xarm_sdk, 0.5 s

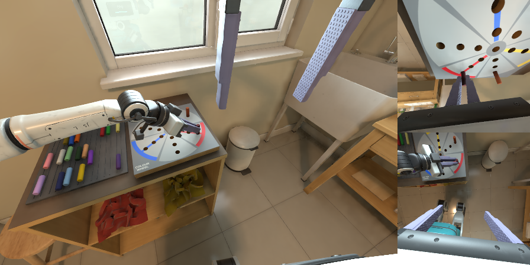R 342 -147 324, 0 0 -100, 0 -100 0, 128. L 559 -58 60, 35 -62 -70, 87 49 0, 13. Base. Camera 150 -12 451, 70 -10 -71, -15 -99 0
right.set_servo_cartesian([342.3, -147.0, 324.2, -180.0, 0.0, 0.0])
right.set_gripper_position(850)
left.set_servo_cartesian([559.1, -57.9, 59.7, -179.9, 45.4, 119.5])
left.set_gripper_position(89)
base.move(0.0, 0.0, 0.0)

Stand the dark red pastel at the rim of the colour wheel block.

right.set_servo_cartesian([342.5, -147.1, 324.0, -180.0, 0.0, 0.0])
left.set_servo_cartesian([558.8, -57.7, 58.3, -179.8, 45.2, 119.6])
left.set_gripper_position(162)
base.move(-0.1, 0.0, 0.0)
